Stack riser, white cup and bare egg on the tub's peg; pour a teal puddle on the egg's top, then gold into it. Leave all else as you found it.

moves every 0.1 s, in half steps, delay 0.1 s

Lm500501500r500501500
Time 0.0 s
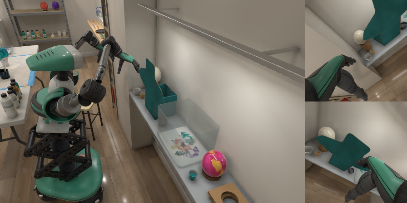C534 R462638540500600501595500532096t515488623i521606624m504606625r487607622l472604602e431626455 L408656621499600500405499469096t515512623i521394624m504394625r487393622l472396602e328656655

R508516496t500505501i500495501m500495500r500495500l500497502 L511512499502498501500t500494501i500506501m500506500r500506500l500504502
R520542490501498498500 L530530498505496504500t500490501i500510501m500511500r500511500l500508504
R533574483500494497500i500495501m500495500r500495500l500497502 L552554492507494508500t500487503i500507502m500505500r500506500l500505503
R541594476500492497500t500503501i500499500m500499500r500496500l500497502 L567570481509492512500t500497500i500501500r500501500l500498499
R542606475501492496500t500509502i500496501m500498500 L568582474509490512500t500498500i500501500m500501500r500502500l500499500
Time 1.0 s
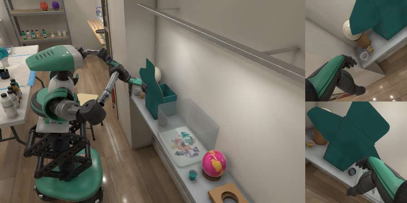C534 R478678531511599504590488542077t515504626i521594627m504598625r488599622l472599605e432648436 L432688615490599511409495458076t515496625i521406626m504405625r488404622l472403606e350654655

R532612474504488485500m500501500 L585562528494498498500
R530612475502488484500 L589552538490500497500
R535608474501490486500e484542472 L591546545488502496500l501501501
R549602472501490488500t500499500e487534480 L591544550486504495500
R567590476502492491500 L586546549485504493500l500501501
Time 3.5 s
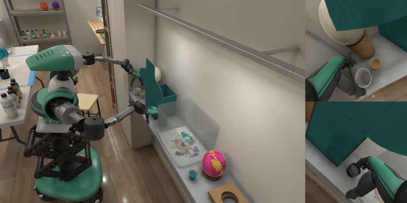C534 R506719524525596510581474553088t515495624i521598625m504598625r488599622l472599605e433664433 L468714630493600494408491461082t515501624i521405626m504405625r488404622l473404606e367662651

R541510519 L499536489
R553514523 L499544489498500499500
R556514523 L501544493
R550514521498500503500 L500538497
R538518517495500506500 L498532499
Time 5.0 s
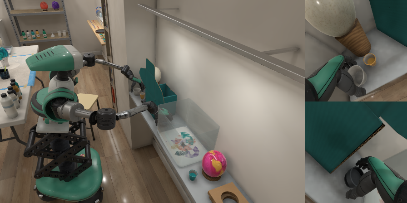C534 R521729530513599502583488554088t515495624i521598625m504598625r488599622l472599605e443664451 L468726628494600493408491461081t515501624i521405626m504405625r488404622l473403606e367666651

Rt500512500i500489500m500488500r500489500l501494503 Lt500488500i500511500m500512500r500512500l500508503
Rt500512500i500489500m500488500r500488500 Lt500488500i500511500m500512500r500512500l500506503
Rt500512500i500489500m500488500r500488500l500491503 Lt500489500i500511500m500512500r500512500l500509502
Rt500512500i500489500m500488500r500488500l500491502 Lt500501500i500502500m500503500r500505500l500509501
Rt500501500i500501500m500501500r500496500l500492501 Lt500497500m500500499
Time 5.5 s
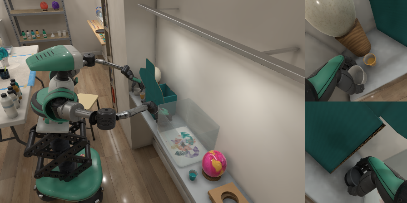C534 R521729530513599502583488554060t515508624i521584626m504584626r488581622l473588609e443664451 L468726628494600493408491461057t515490624i521419626m504417626r488420622l473416611e367666651

Rt500506500i500501500m500501500 Lt500492500i500501500m500500499
Rt500511500i500499500m500500499l500498500 Lt500490500
R494498498500502500500t500509500m500497499 L497492498t500490500i500505500m500505500r500502500l500501499
R482492494t500509499i500494499m500494499r500499500l500498500 L492480497t500491499m500507500r500503500l500503500
R466486489499508502500 L483462492i500506500r500504500
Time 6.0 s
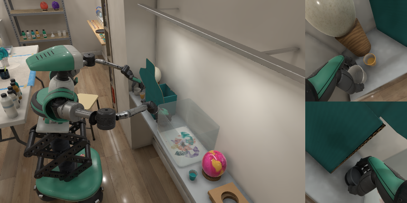C534 R520729529513599502584488553060t515511625i521585625m504586625r488581622l473583609e442664450 L467725628494600493408491461055t516487625i521418626m504416625r488420622l473420609e367665651

R451482482498512503500r500498500l500498500 L471446488502502501500m500507499r500501500
R442482480496520505500i499495500 L455432483m500506499r500501500
R437482480495524504500 L439424478504502501500t499490499r500501500l500501500
R435482483494530505500 L427422474504502501500
R434484484492532507500 L422422470503502502500
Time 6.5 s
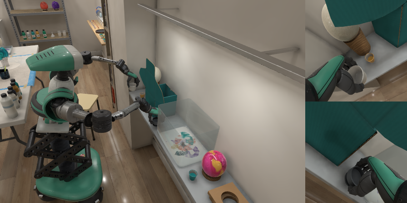C534 R506725525510599497592492538059t515510624i521584625m504585625r488579622l473581609e439661443 L455709624494600496408492462054t515487624i521420626m504417625r487422622l472422610e357661654

R435482485492536507500 L423420469e454476507
R435480485492538507500 L429418468
R434474487494538508500e501480506 L432414467498502503500
R432466490497536510500e499476504 L434412467
R429452493501536511500e498472506 L437410467496500502500
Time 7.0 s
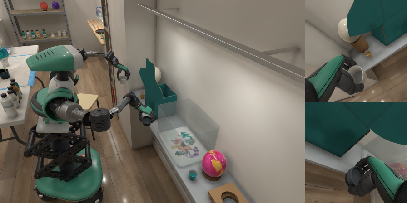C534 R489719521502600491600498508059t515510624i521584625m504585625r488579622l473581609e438657442 L437688616492600496407491463054t515487624i521420626m504417625r487422622l472422610e347656655

R426438501503536512500 L436410468496498502500
R426428511503536515500 L434410467496498502500
R426422521502534517500 L433412469
R432424526503534515500 L436414468497500500500
R439426526504534511500 L438414470
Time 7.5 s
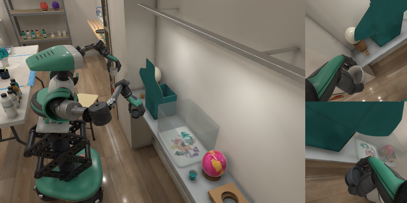C534 R471702524489599496597510478059t515510624i521584625m504585625r488579622l473581609e439650447 L421667608493600494408491462054t515487624i521420626m504417625r487422622l472422610e343651655

R451438521504530508500 L448426472499500502500
R460454512504520505500 L462446481e499472492
R471472505502512504500e495476509 L477468487
R483484502e495480504 L488482493
R492492501e496486505 L495490496
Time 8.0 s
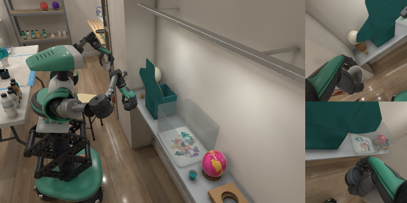C534 R462692527485599501592514463059t515510624i521584625m504585625r488579622l473581609e439644451 L412655604492599493408490462054t515487624i521420626m504417625r487422622l472422610e343646653

Re497492500
hold
L500500500
hold
R500496500 L497498500
R497488500e503504500 L496488499e507500500
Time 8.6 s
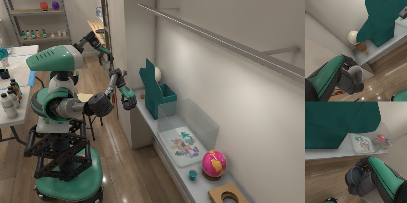C534 R461692527485599501592514463059t515510624i521584625m504585625r488579622l473581609e438643451 L412654604492599493408490462054t515487624i521420626m504417625r487422622l472422610e343646653

R497474500e502498501 L496474499e512492501
R498458499501500498500e497486500 L497460498501500498500e511476499
R498446499e493472499 L496448499e510466497
R496442499e492466501 L494442498e511462496
R497444500e490460503 L498444499e509460495
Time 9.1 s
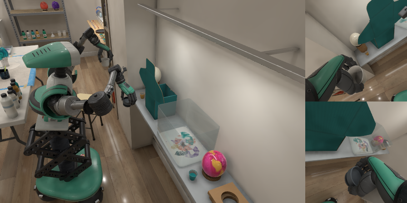C534 R461682527486599501592514463059t515510624i521584625m504585625r488579622l473581609e437638451 L411645604493600494408491462054t515487624i521420626m504417625r487422622l472422610e346640653

R500448500e489458501 L502450501500498500500e502458494
R501458498e489462501 L502458501e499462494
R500462500e492466501 L500462500e498466496
R500462500e490464503 L500460500e501468496
R500462500e490464503 L500462500e501468496
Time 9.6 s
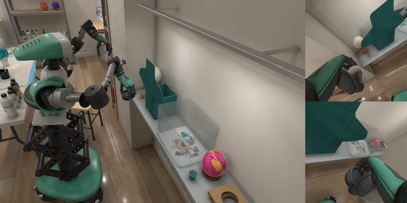C534 R461671527485599501592514463059t515510624i521584625m504585625r488579622l473581609e435628452 L411633604493600493408491461054t515487624i521420626m504417625r487422622l472422610e346630651

R500462500e490464503 L500460500e501466496
R500456500e490460503 L500458500e499462494
R500458500t499510499m501496499e490460503 L502460501e499464494
R500466500e493468502 L502466501e504472495
R502468501e495472503 L502466501e507474495
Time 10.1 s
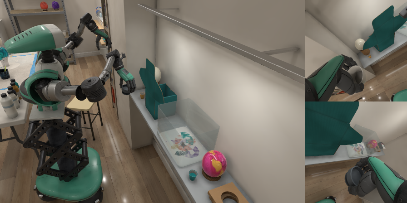C534 R461660527485599501592514463059t515510624i521584625m504585625r488579622l473581609e432619452 L412623604493600493408491461054t515487624i521420626m504417625r487422622l472422610e346622650

R502468501e495472503 L503466500e508474496
R500470500e493474502 L502470501499500502500e508476496
R500478500e496478502 L502480501e505486494
Re498490503 Le505494497
R502498501499500502500 Li499504499m501506499
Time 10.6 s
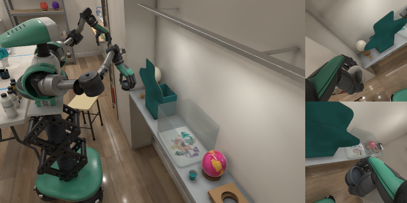C534 R461654527485599501592514463059t514510624i521584625m504585625r488579622l473581609e431614453 L412616604492599493408490461054t515487624i521420626m504417625r487422622l472422610e348618649

R500502500
hold
Rt501510500
hold
B501498500
